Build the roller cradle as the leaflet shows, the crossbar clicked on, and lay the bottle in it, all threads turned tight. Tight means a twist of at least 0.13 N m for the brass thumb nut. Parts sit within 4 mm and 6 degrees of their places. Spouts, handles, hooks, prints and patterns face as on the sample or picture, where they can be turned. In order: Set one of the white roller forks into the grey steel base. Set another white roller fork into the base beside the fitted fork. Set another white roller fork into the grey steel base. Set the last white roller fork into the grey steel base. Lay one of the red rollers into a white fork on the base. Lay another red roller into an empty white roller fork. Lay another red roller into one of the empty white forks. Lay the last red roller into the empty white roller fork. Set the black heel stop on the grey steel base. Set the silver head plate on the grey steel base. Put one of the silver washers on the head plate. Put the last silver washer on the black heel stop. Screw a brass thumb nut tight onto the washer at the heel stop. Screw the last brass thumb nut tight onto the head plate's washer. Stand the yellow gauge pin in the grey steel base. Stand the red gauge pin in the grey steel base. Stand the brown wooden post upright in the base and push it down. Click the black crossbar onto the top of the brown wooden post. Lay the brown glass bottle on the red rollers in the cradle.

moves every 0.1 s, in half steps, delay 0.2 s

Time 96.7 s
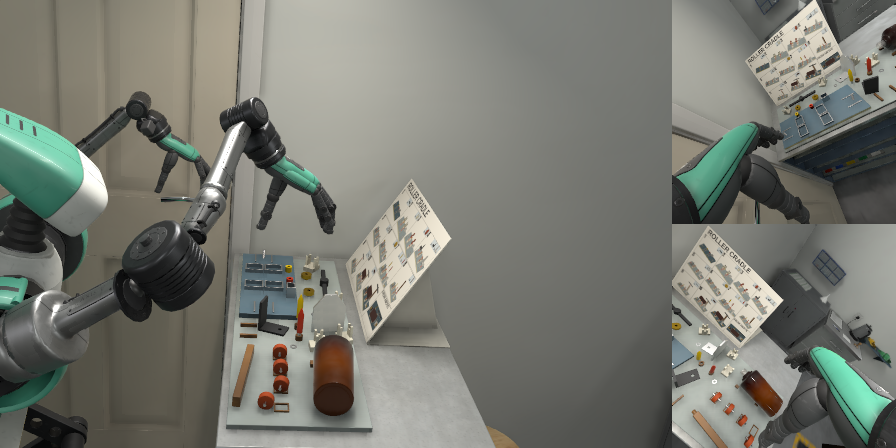C521 R491612541500600500597500526096t515488623i521606624m504606625r487607622l472604602e453599458 L421636644500600500403500475096t515512623i521394624m504394625r487393622l472396602e337646635

hold
Lm500502500
Li498500500m500519499r500511501l500502501
Li496500500m500544485r500542494l502524507
Li495500500m501555462r502563467l506554496
Lm502541456r503550448l507561468
Li498500500m502517469r502523457l505538455
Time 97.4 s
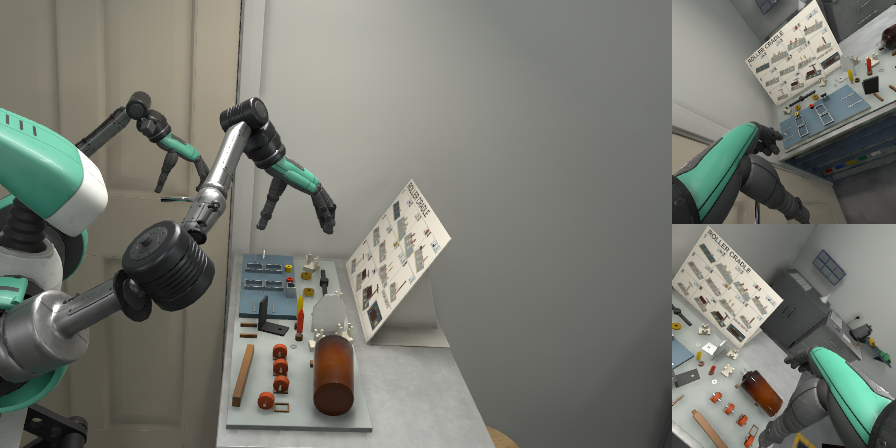C521 R491612541500600500597500526096t515488623i521606624m504606625r487607622l472604602e453599458 L421636644500600500403500475080t515512623i517394624m504439609r488438613l474424609e337646635

Lm501504488l501511465
Lm500501494l500500486
Li500501500m500500496r500499495l500499494
L507502498500498500500t500494501i500506501
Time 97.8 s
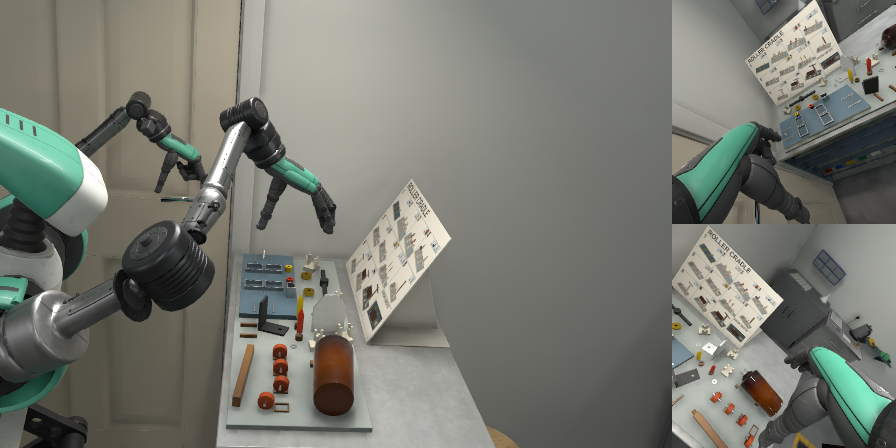C521 R491612541500600500597500526096t515488623i521606624m504606625r487607622l472604602e453599458 L421636644500600500403500475072t515512623i515395624m506457578r490461570l478462563e337646635

L516506494498496499500t500489501i500511501
L536512491496492499500t500488501i500514501m500500499
L558518487494488498500t500487500i500514500
L580526480495484496500t500487500i500513500
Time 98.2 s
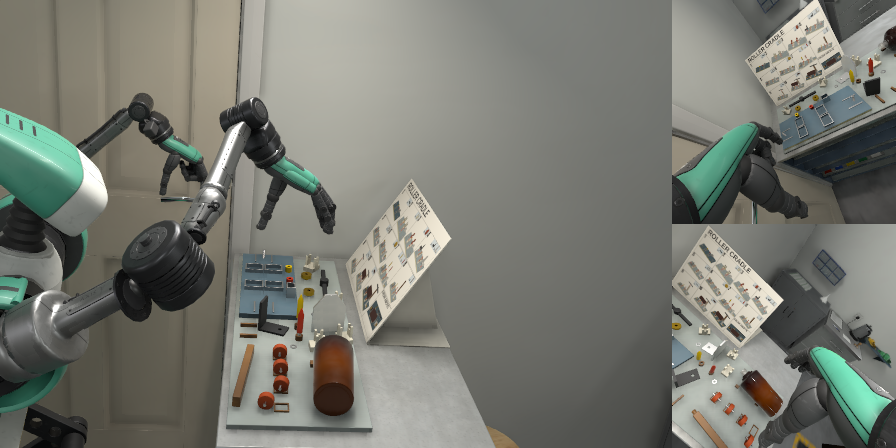C521 R491612541500600500597500526096t515488623i521606624m504606625r487607622l472604602e453599458 L425637643501600498404500472056t515502624i516406625m506456575r490460566l478461560e338645636

L596532475493480496500t500487500i500513500
L603534472493476496500t500488500i500506500
L607536473491476495500t500496500i500505500
L607536471491476493500t500497500
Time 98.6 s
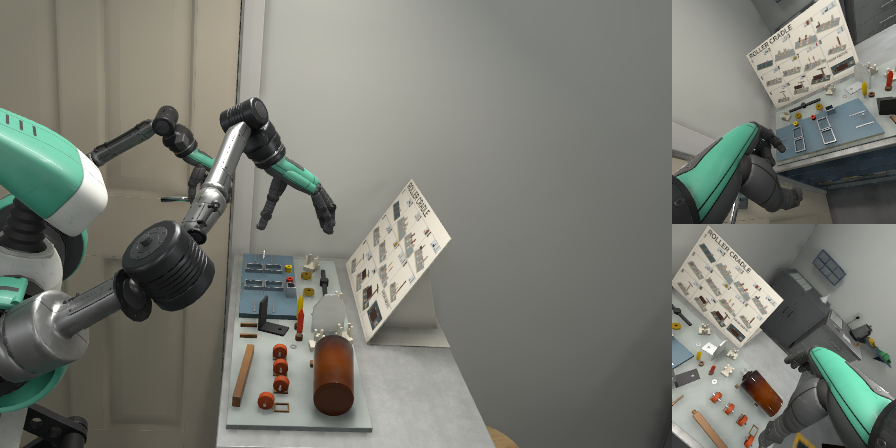C521 R491612541500600500597500526096t515488623i521606624m504606625r487607622l472604602e453599458 L444643638502600493409500459033t515487624i516422625m506456574r490460566l478461560e347639639

L605536471492476492500t500498500
L605534473494476492500t501490499i501511499m500500499r500500499l501500499
L605534473494476492500t500499500i499500500m500500501r501500500
L607534471494476492500i499498500m500500501r501500500
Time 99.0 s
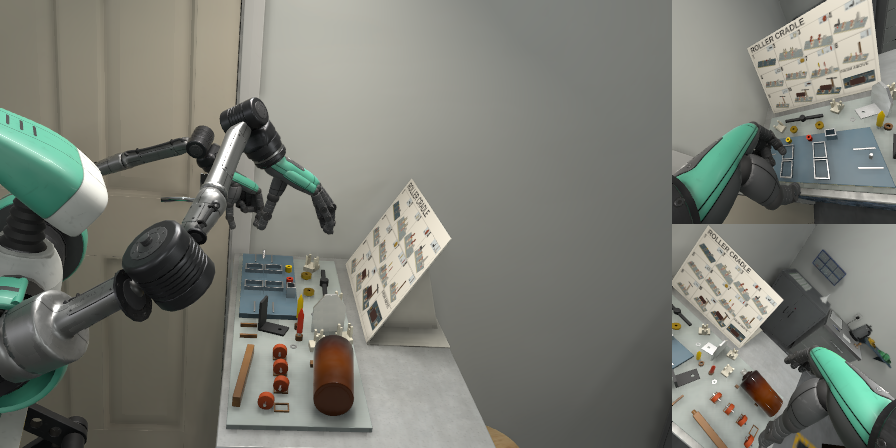C521 R491612541500600500597500526096t515488623i521606624m504606625r487607622l472604602e453599458 L466651631508599488417500444026t515482624i516426625m506456574r490460566l479461560e362632640

L607536471492478492500t499503500r500500501e585462486
L607536473492476492500r499500500e589460479
L604534475494476490500e591462471
L605534473494476490500e593466463
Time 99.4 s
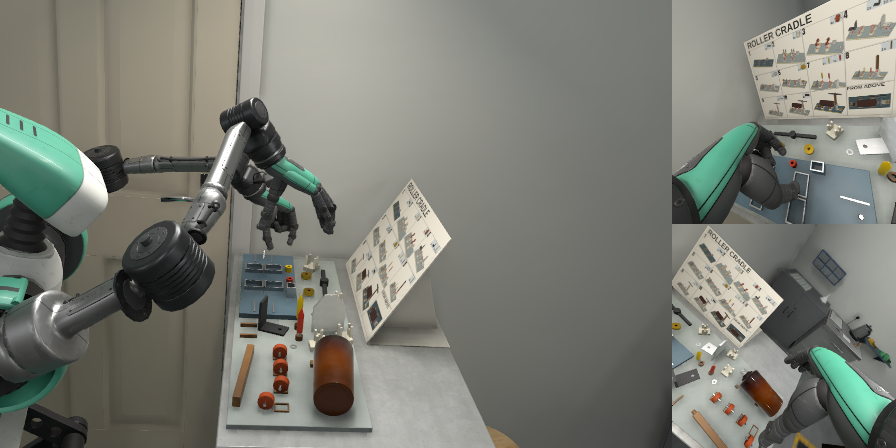C521 R491612541500600500597500526096t515488623i521606624m504606625r487607622l472604602e453599458 L488659624514598484427499431027t515482624i515424625m506456575r490460566l479461559e380624637

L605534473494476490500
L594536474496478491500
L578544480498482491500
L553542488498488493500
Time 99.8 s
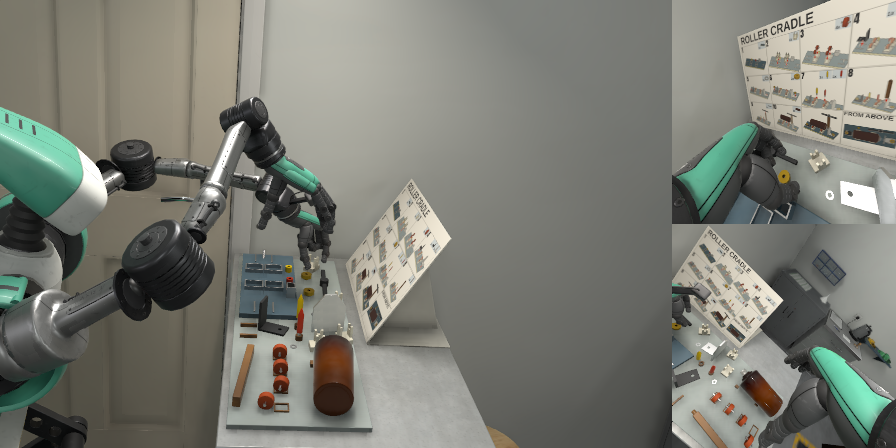C521 R491612541500600500597500526096t515488623i521606624m504606625r487607622l472604602e453599458 L509666618522596483439499420027t515482624i515424625m506456575r490460566l479461559e400620628

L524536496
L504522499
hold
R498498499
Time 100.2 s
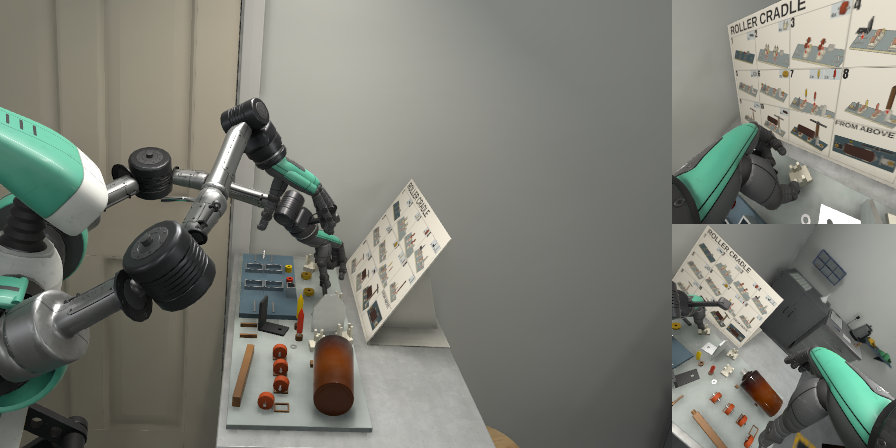C521 R491612541500600500597500526096t515488623i521606624m504606625r487607622l472604602e453599458 L516674616525595483444500417027t515482624i515424625m506456575r490460566l479461559e406622624

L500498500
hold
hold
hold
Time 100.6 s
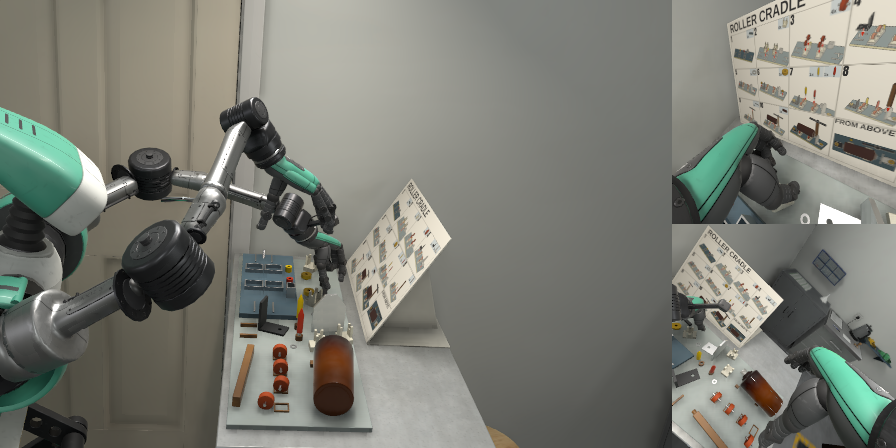C521 R491612541500600500597500526096t515488623i521606624m504606625r487607622l472604602e453599458 L517674616526595483444500417027t515482624i515424625m506456575r490460566l479461559e406622624

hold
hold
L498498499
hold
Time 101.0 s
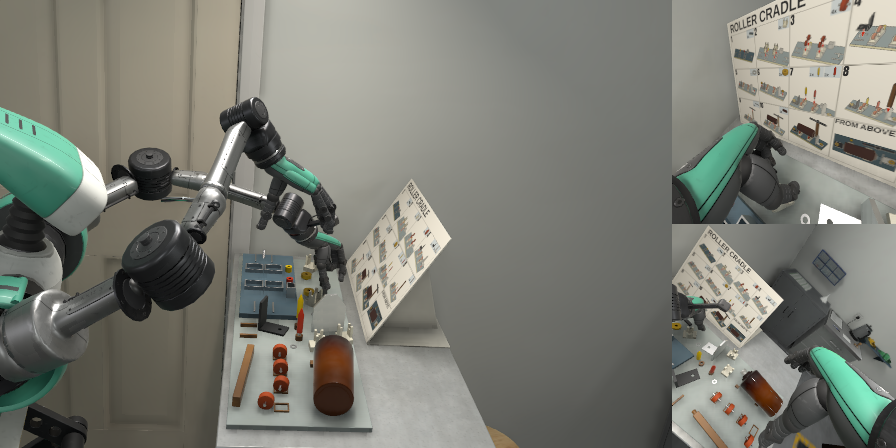C521 R491612541500600500597500526096t515488623i521606624m504606625r487607622l472604602e453599458 L516674616526595483444500417027t515482624i515424625m506456575r490460566l479461559e406622624

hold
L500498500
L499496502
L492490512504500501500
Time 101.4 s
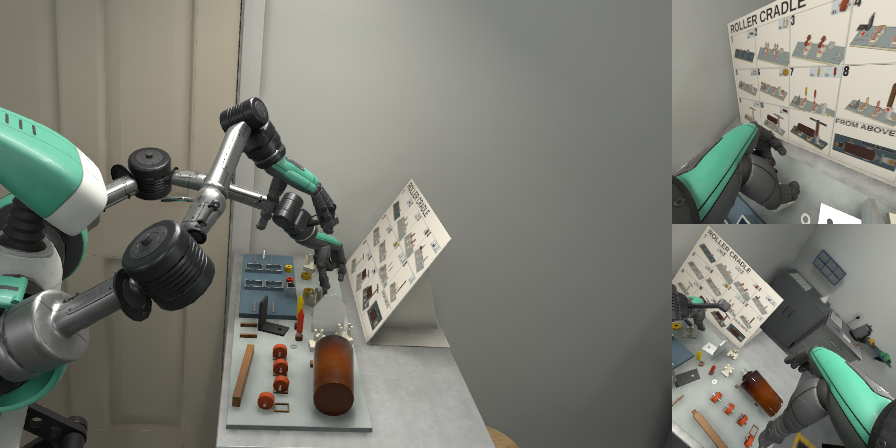C521 R491612541500600500597500526096t515488623i521606624m504606625r487607622l472604602e453599458 L516674616526595483444500417027t515482624i515424625m506456575r490460566l479461559e406622624

L479478530508500502500
L464466548509500505500
L447456564512502508500
L431448578514502510500
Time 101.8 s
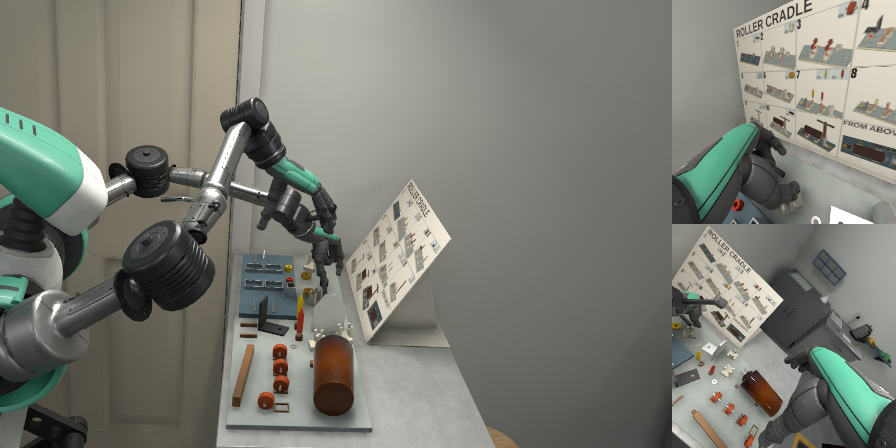C521 R491612541500600500597500526096t515488623i521606624m504606625r487607622l472604602e453599458 L513670622524596487444503417027t515482624i515424625m506456575r490460566l479461559e402620626

L414442586515502512500e424480527
L399442588515504514500e414480526
L386448583512508516500e404490525
L376456574510510517500e400504524
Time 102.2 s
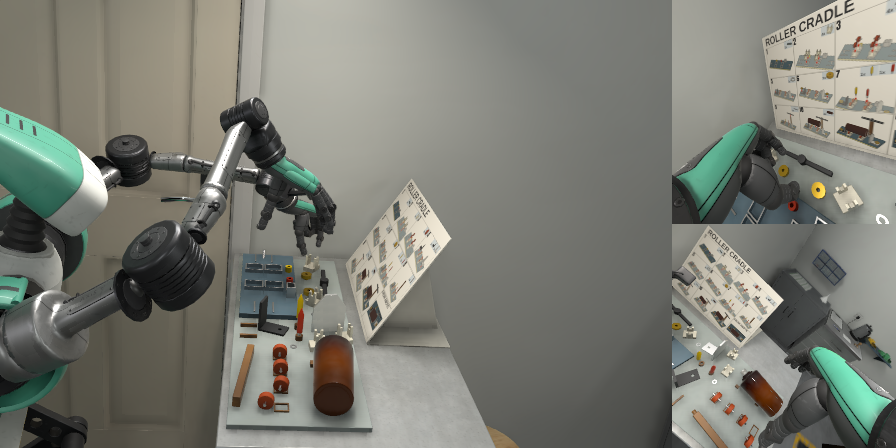C521 R491612541500600500597500526096t515488623i521606624m504606625r487607622l472604602e453599458 L496659640517599497442508419027t515482624i515424625m506456575r490460566l479461559e387617632

L372472560505514518500e401524522
L374482542501518519500e400538518
L382498522497524518500e409550512
L396510501496530515500e419568509
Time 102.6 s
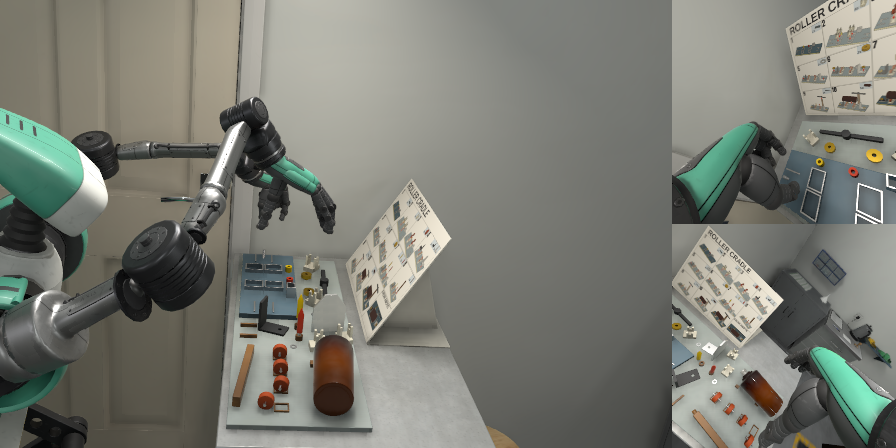C521 R491612541500600500597500526096t515488623i521606624m504606625r487607622l472604602e453599458 L470652654506600501433505426027t515482624i515424625m506456575r490460566l479461559e366621638

L414520483492536512500e437580503
L433524465493542511500
L451524451494546507500e472582496
L466518441495548503500e489582495
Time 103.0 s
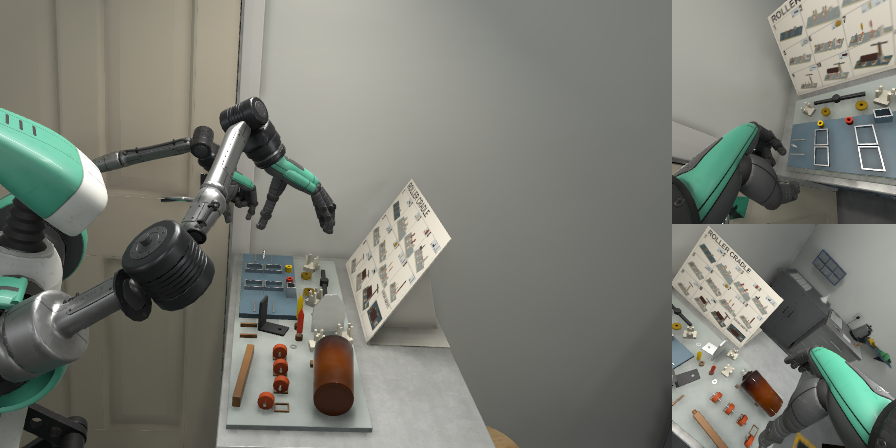C521 R491612541500600500597500526096t515488623i521606624m504606625r487607622l472604602e453599458 L451655652497600498417497444027t515482624i515424625m506456575r490460566l479461559e352637639

L481514435496550501500e504580495
L493506434499548498500e514568494
L496508439501542496500e519560493
L500500446502538494500e519546493
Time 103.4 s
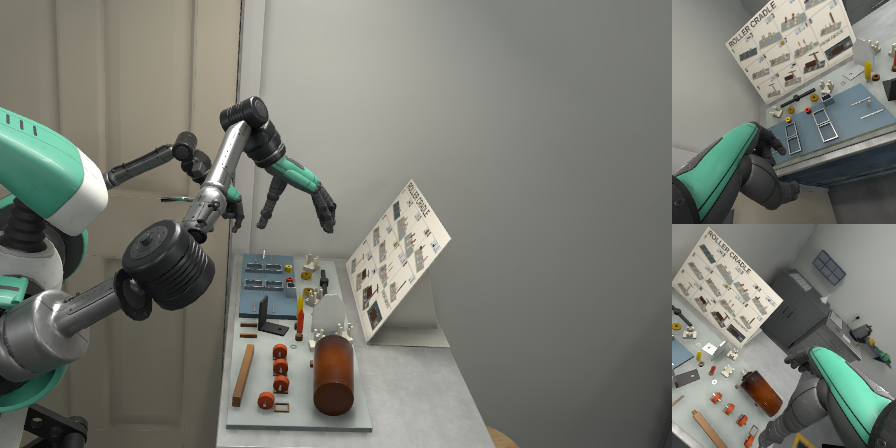C521 R491612541500600500597500526096t515488623i521606624m504606625r487607622l472604602e453599458 L445658640496600498403496476027t515482624i515424625m506456575r490460566l479461559e352654638

L501498457502530494500e521536493
L502498469501522496500e516526496
L501498482501512498500e511514497
hold
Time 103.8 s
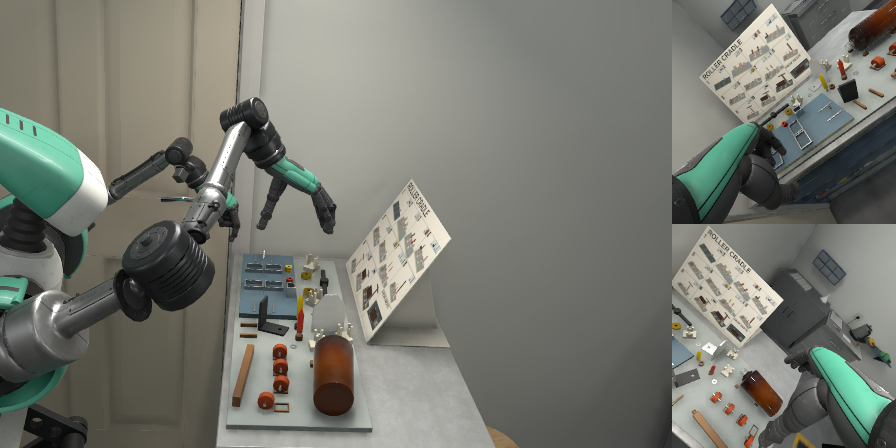C521 R491612541500600500597500526096t515488623i521606624m504606625r487607622l472604602e453599458 L445658631500600500400500498027t515482624i515424625m506456575r490460566l479461559e355662637

hold
L500500500500500500500
hold
hold
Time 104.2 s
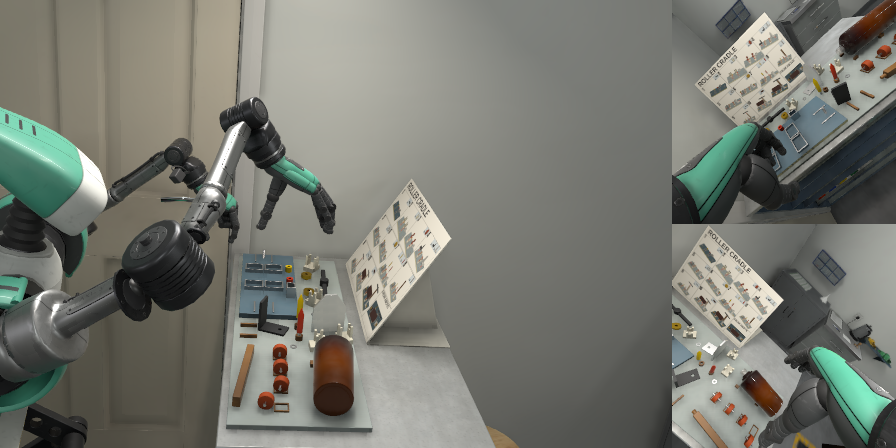C521 R491612541500600500597500526096t515488623i521606624m504606625r487607622l472604602e453599458 L445658630500600500400500500027t515482624i515424625m506456575r490460566l479461559e356662637

L509500498500496500500
L519502497500490500500
L539506494500482500500
L553510490500476500500
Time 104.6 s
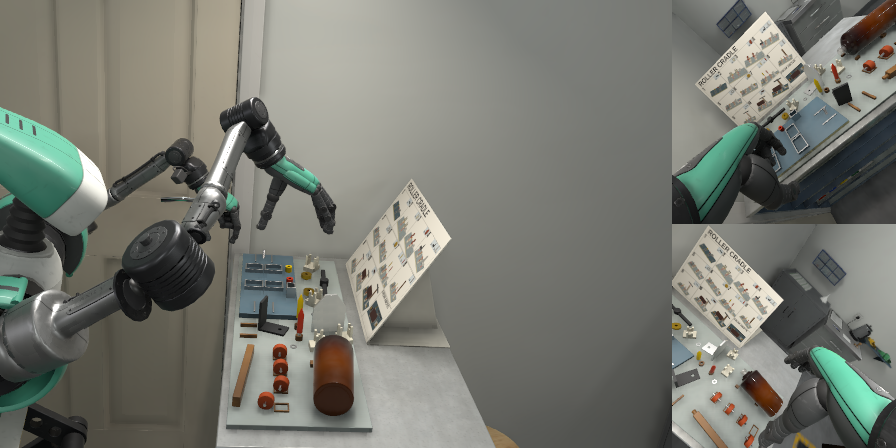C521 R491612541500600500597500526096t515488623i521606624m504606625r487607622l472604602e453599458 L447659630500600500400500497027t515482624i515424625m506456575r490460566l479461559e356660637

L555510490500474500500e528462512
L552508491501476498500e553504504
L555508490501478498500e566526500
R500498500 L561508490501474498500
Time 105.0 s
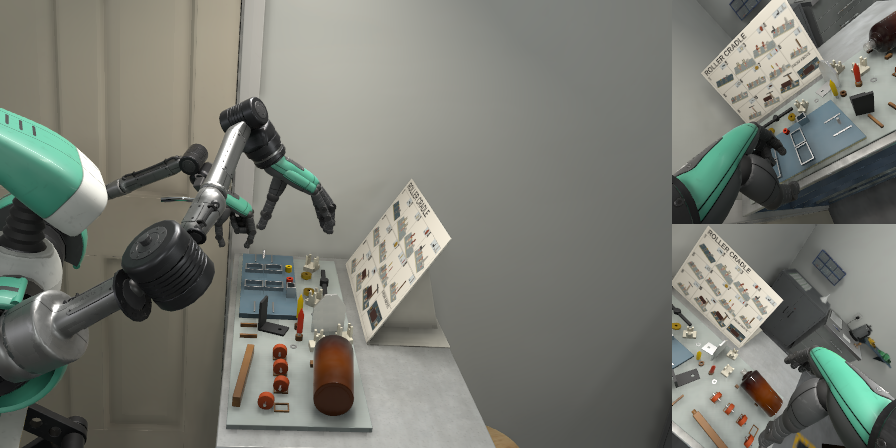C521 R491612541500600500597500526096t515488623i521606624m504606625r487607622l472604602e453599458 L458661628499600500402499479027t515482624i515424625m506456575r490460566l479461559e362653639

L572512487500468500500
L583514483502462501500
L588514483502460501500
L587514485502460499500
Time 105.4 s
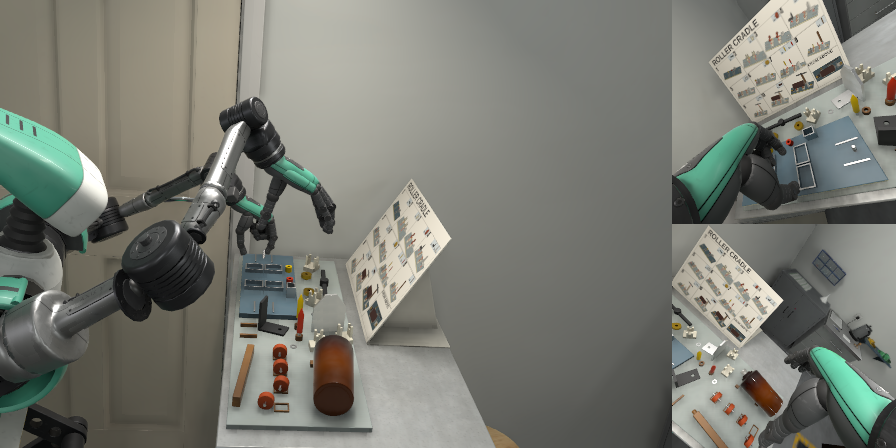C521 R491612541500600500597500526096t515488623i521606624m504606625r487607622l472604602e453599458 L472663626499600499409499458027t515482624i515424625m506456575r490460566l479461559e381660636

L585514486501460498500
L585516486501460498500
L587516486502460499500
L580522487502464499500
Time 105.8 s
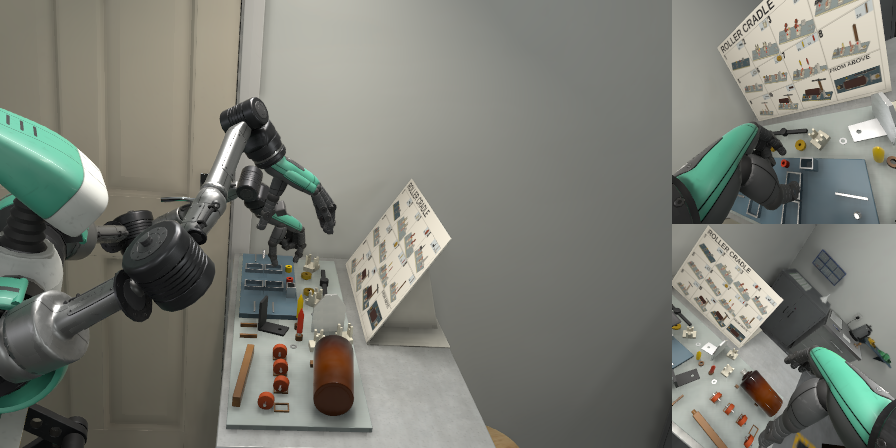C521 R491612541500600500597500526096t515488623i521606624m504606625r487607622l472604602e453599458 L490666622500600499425499434027t515482624i515424625m506456575r490460566l479461559e402661627

L568530487502468499500
L546534492500478500500
L521534498500490500500
L504526501
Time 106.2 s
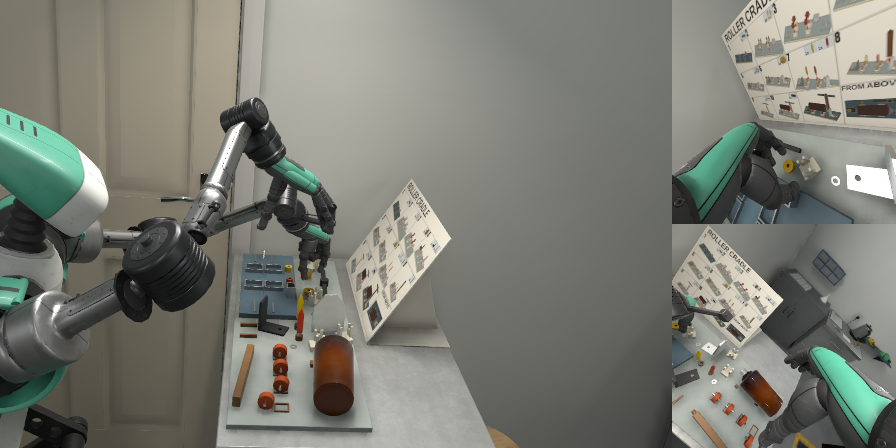C521 R491612541500600500597500526096t515488623i521606624m504606625r487607622l472604602e453599458 L505672619499600500442499419027t515482624i515424625m506456575r490460566l479461559e415660616

L498514501501498498500
hold
hold
hold
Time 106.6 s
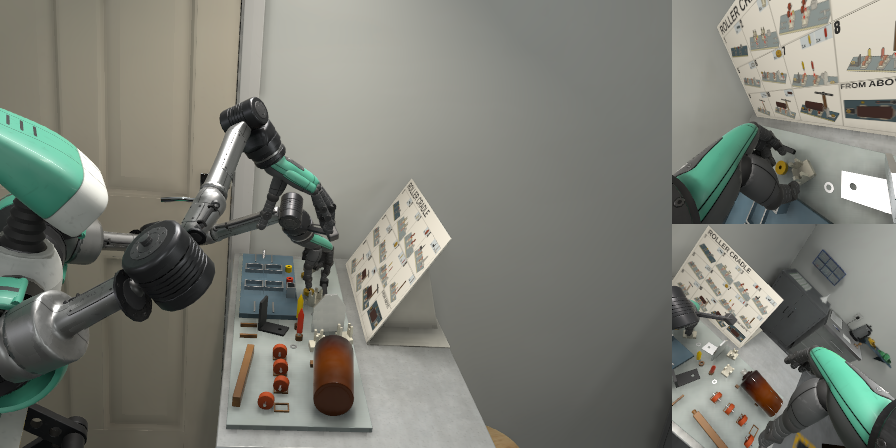C521 R491612541500600500597500526096t515488623i521606624m504606625r487607622l472604602e453599458 L505675619500600500443500418027t515482624i515424625m506456575r490460566l479461559e415661616

hold
L499510502
L501522502
L501534502
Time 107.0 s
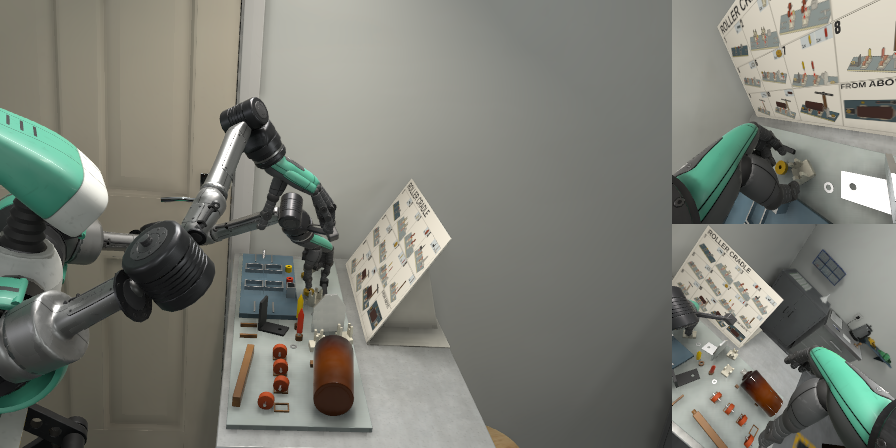C521 R491612541500600500597500526096t515488623i521606624m504606625r487607622l472604602e453599458 L505676619500600500443500418027t515482624i515424625m506456575r490460566l479461559e415662616

L502538501e491510504
L500534500
L498522499
hold
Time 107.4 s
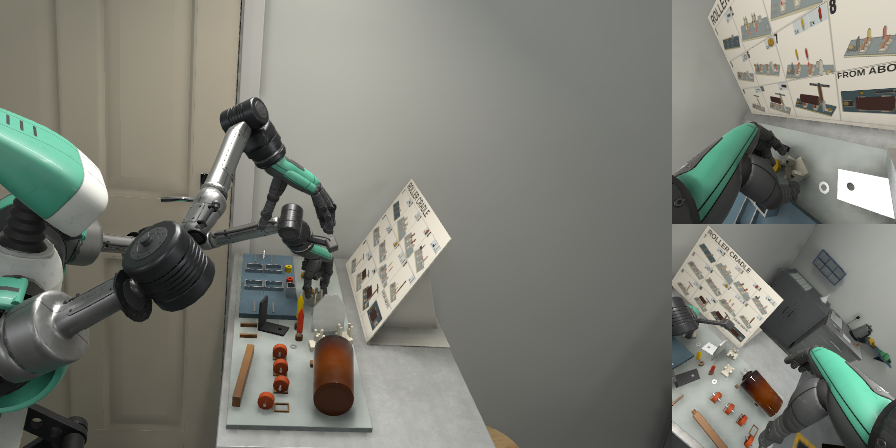C521 R491612541500600500597500526096t515488623i521606624m504606625r487607622l472604602e453599458 L506683620500600500443500418027t515482624i515424625m506456575r490460566l479461559e413664616

L500502500
L500500500
hold
Lt500498500i500502500
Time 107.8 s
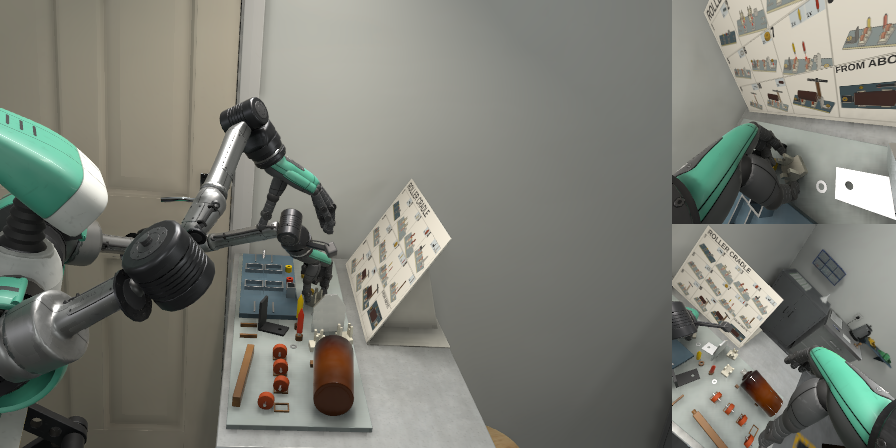C521 R491612541500600500597500526096t515488623i521606624m504606625r487607622l472604602e453599458 L506685620500600500443500418027t515482624i515424625m506456575r490460566l479461559e413665616

Lt500495500i500504500
Li500504500
Lt500496500i500504500
Lt500497500i500504500
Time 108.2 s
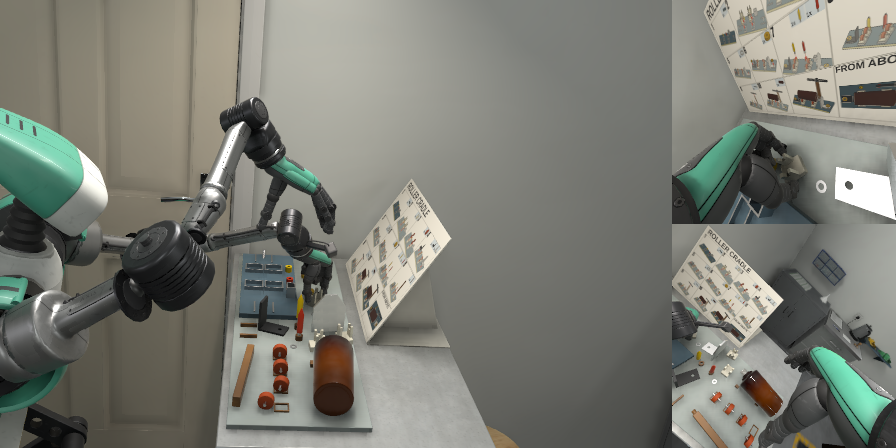C521 R491612541500600500597500526096t515488623i521606624m504606625r487607622l472604602e453599458 L506685619500600500443500418022t515478624i515427625m506456575r490460566l479461559e413665616

Lt500497500i500504500
Lt500497500i500504500
Lt500497500i500504500
Lt500497500i500505500
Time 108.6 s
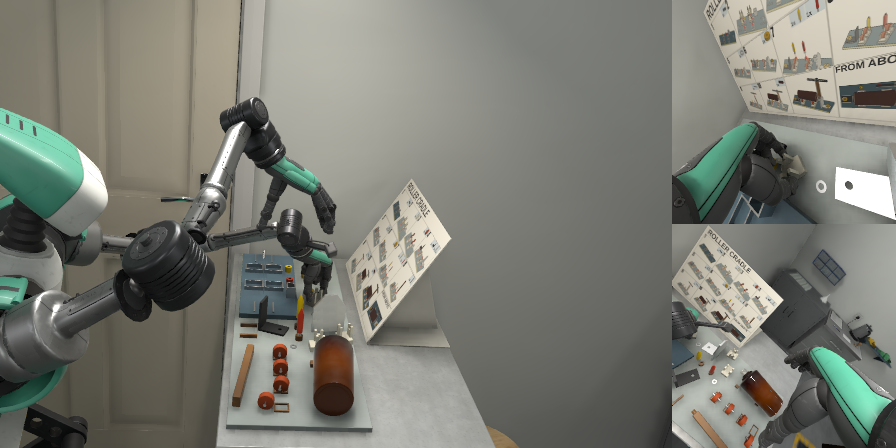C521 R491612541500600500597500526096t515488623i521606624m504606625r487607622l472604602e453599458 L506685620500600500443500418016t515475624i515431625m506456575r490460566l479461559e413665616

Li500503499m500500499
Lt501493498i501507498m500500497r500500498l500500498
Lt501488497i502512497r500500497
Lm500500497r500500497l501500497
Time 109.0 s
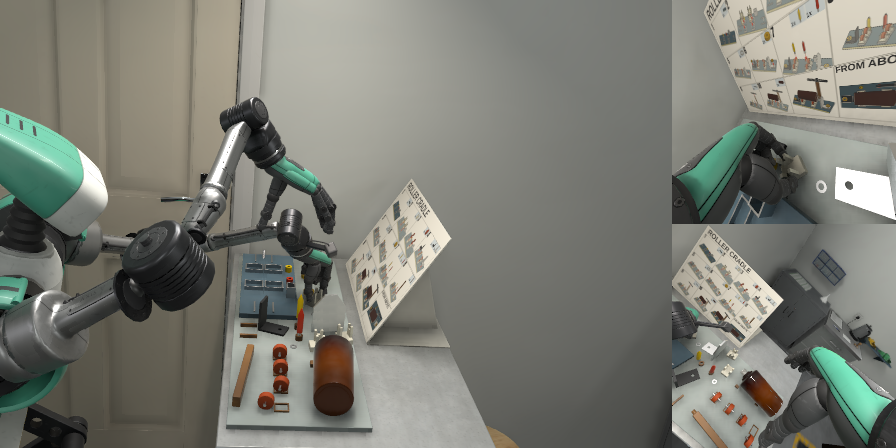C521 R491612541500600500597500526096t515488623i521606624m504606625r487607622l472604602e453599458 L506685620500600500443500418015t515474624i515433625m506456574r490460566l479461559e413665616

Lt500488497i501512497m500500497r500500497
Lt501488497m500500497r500500497l501499497
Lm500500497r500500497
Lm500500497r500500497l500500498
